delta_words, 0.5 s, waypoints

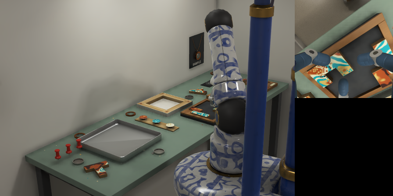R 286 755 1795, -2 100 -6, -97 -1 25, 48, tips 0 -32 133, 28 16 133, -28 15 133. Base. Camera 804, -1 37 93, 100 3 0

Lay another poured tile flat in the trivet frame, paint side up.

R left 84 up 14 near 74 ccw 23 open 1i500500500m500500500 B500500500
